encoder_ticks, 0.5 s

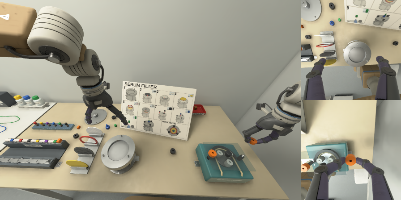R joints 135 58 -132 113 -79 18 -126, 345 -414 160, 1 -1 -100, -9 -100 1, 21, tips 0 -20 145, 0 18 146. L joints 133 23 -113 109 -72 34 -96, 362 190 230, 0 0 -100, 0 -100 0, 126, tips 0 75 146, 0 -74 147. Torso joints 473. Base. Camera 109 3 553, 78 4 -63, 4 -100 0
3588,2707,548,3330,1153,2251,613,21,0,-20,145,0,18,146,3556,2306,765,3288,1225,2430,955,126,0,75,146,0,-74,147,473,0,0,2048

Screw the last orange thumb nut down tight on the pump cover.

3572,2724,565,3490,1185,2213,291,6,0,-1,137,0,-9,134,3556,2305,765,3287,1225,2429,955,126,0,75,146,0,-74,147,473,0,0,2048
